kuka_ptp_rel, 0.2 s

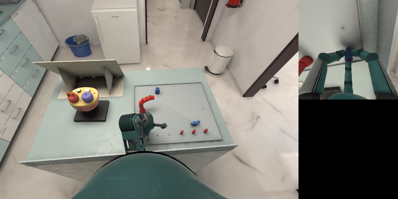R joints -10 -1 127 -31 -98 -139, 387 -6 904, 0 0 -100, -72 70 0, 18, tips 0 -16 153, 16 9 153, -15 9 153. Torso joints 717. Base. Head -5 54. Camera 102 -6 1602, 58 -5 -81, -9 -100 0

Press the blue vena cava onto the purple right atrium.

GRIP(0.9)
SET_thumb({thumb_x 0.0, thumb_y 16.5, thumb_z -6.6})
SET_index({index_x -18.4, index_y -11.2, index_z -10.5})
SET_middle({middle_x 14.0, middle_y -8.6, middle_z -9.5})
